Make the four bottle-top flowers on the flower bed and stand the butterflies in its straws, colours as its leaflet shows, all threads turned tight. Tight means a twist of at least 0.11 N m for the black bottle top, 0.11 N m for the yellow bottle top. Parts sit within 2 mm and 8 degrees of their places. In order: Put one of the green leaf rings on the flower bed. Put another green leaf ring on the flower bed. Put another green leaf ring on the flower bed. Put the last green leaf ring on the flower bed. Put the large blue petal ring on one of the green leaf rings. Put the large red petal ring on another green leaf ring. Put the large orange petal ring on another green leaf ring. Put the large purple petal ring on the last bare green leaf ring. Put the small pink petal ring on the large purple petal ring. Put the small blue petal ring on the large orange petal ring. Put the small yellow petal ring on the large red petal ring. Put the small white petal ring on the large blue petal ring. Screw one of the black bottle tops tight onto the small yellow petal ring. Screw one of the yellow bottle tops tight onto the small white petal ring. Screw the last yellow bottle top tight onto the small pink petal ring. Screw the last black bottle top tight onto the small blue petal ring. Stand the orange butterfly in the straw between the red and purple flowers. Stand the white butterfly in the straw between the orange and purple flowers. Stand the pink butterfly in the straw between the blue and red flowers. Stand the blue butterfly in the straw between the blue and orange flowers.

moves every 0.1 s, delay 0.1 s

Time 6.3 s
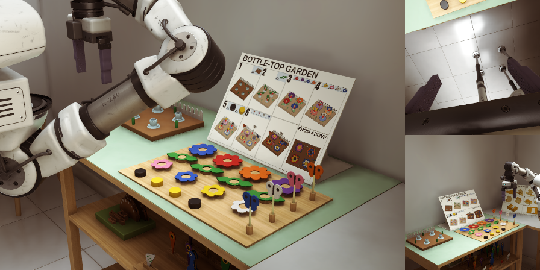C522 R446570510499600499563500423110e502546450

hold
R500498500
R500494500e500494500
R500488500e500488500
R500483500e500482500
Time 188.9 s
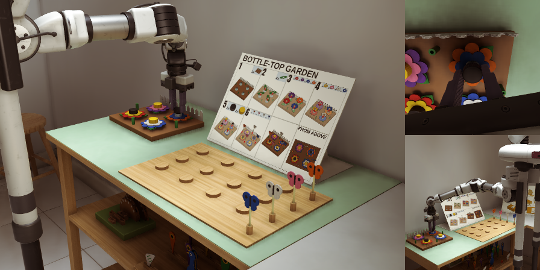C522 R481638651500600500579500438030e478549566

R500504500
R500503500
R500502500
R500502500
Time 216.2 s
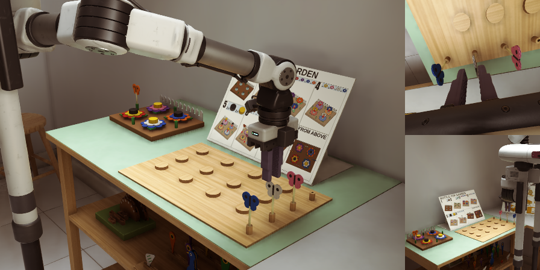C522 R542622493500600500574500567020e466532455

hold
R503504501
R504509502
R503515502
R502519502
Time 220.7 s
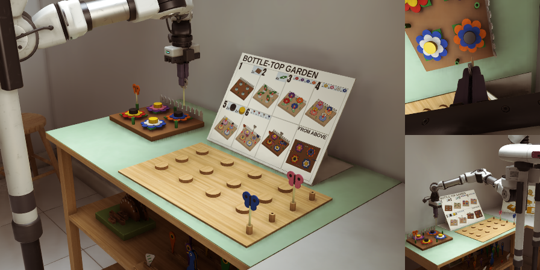C522 R486612647500600500577500564003e481533559

R482504547
R487511534
R494515518
R499515507501501500500
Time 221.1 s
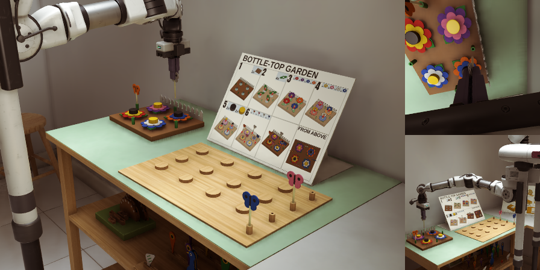C522 R478614667500600500577500564003e467540579

R502509501
R501503500
hold
hold
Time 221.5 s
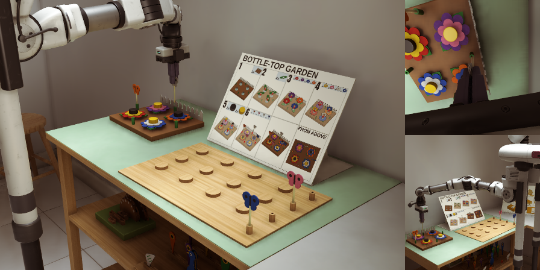C522 R477618669500600500578499563003e466542581

hold
R501502499500499500500
R501504497
R501505497499499500500
R501505497
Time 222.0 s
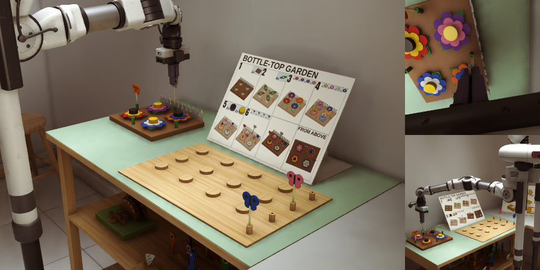C522 R477620668500600500577500564003e466543580

R500505498
R501504499
R500503500
R499503501
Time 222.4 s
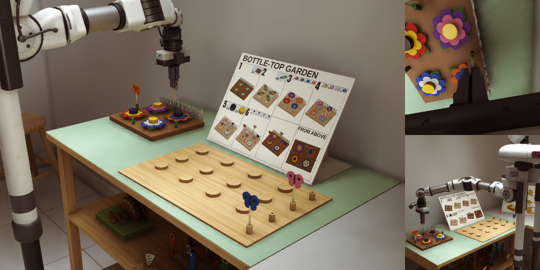C522 R478622668500600500577500564003e467544580

R499503501
R500503500
R501504500
R501505500
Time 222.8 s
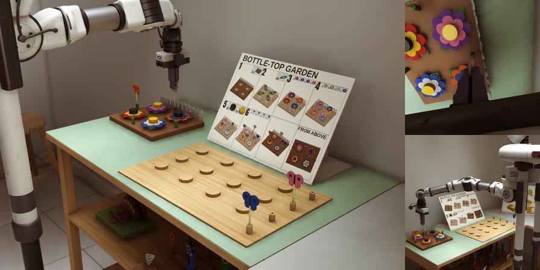C522 R477623668500600500577500564003e466544580

R500506500
R500506500
R500506500
R500506500
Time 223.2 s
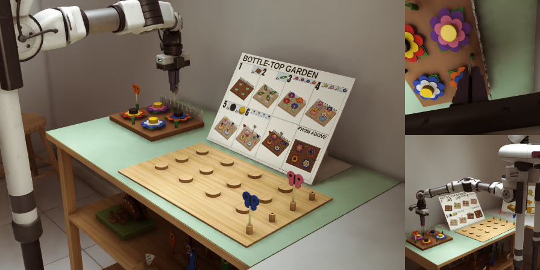C522 R478625668500600500577500564003e466546581

R500505500
R500505500
R500505500
R500505500
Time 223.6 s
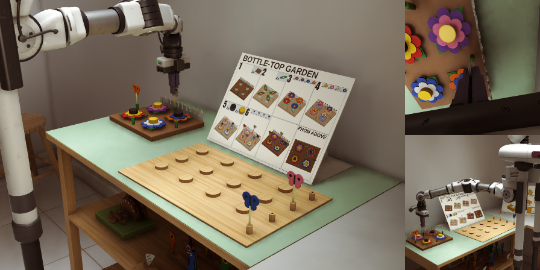C522 R478628668500600500577500564003e466547581

hold
hold
R500501500500500500517
hold
hold
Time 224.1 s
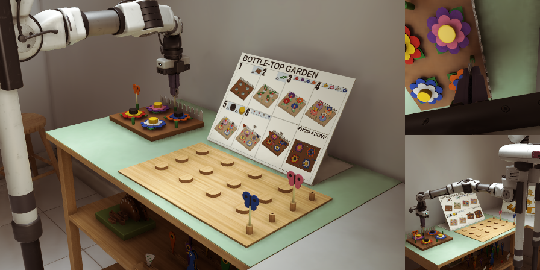C522 R478628668500600500577500564003e466548581

hold
hold
hold
hold
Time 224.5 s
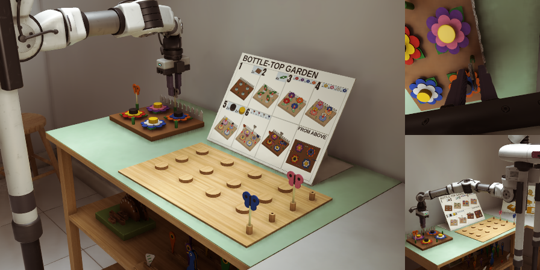C522 R478629668500600500577500564020e466548581

R500495500
R500488500
R501479497500498500500
R503471493500496500500
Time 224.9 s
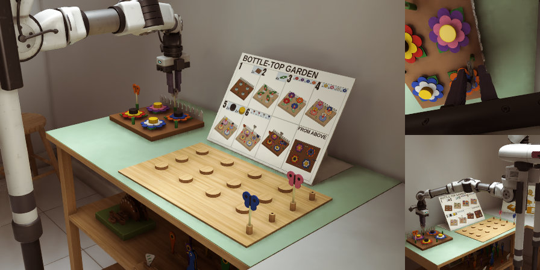C522 R478625668500600500577500564020e466546581

R509475482500490500500
R516486468499482500500
R524496454499475500500
R528499445499469500500
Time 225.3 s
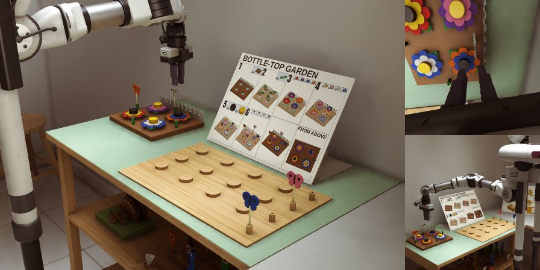C522 R483617658501600500562500578020e473539572

R529499440499467500500
R529500439499466500500e525495442
R530501439499466501500e520498442
R530500440498466501500e515499444
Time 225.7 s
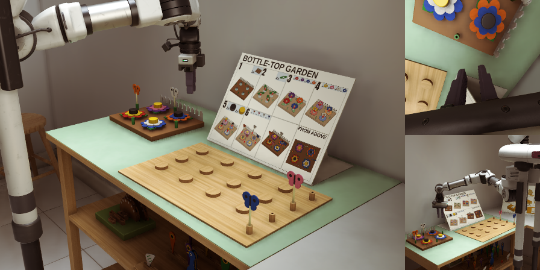C522 R495616632500600500517499599020e486535548

R530499440498466500500
R530500440499466500500
R530500440499466500500
R530499440499466500500
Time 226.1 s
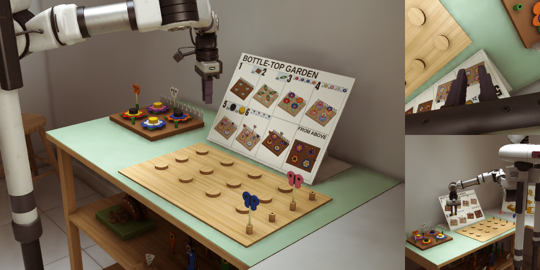C522 R508616606500600500466500594020e491534523

R529499440499466500500
R529500439499466500500
R530500439498466500500
R530499440498466501500
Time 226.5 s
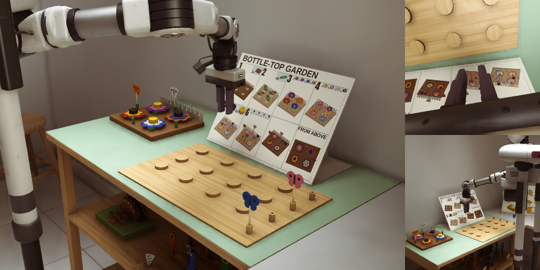C522 R521615580500600501424500566020e490534501

R529499440499466501500
R529499440499466500500
R530499439499466500500
R530499440499466500500
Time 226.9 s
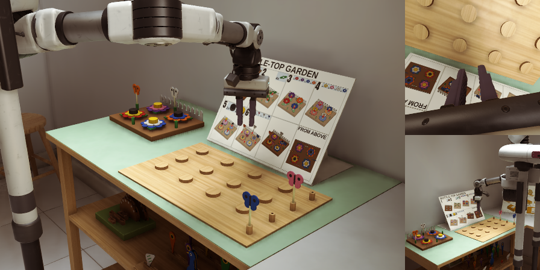C522 R534615554500600500402500520020e485535483

R529499440499466500500
R529499440499466500500
R529499440499466500500
R529499441499466501500
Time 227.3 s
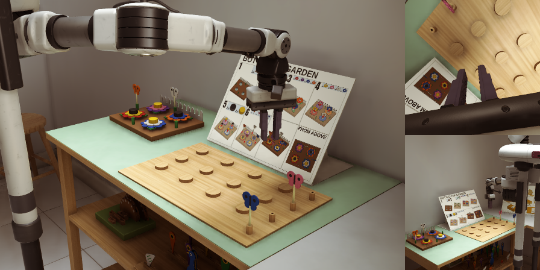C522 R547615528500600500405500470020e479537472

R525503448499470501500
R520510459499477500500
R513514474499485499500
R506516488499493499500
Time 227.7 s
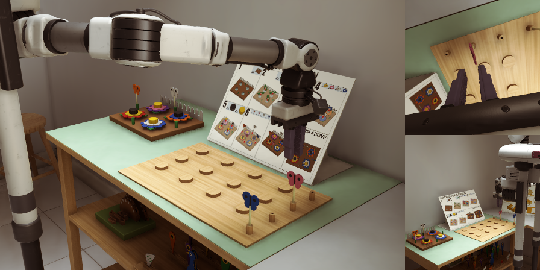C522 R557617508500600500424500435020e478541468

R502512497499498500500
R500506500
hold
hold
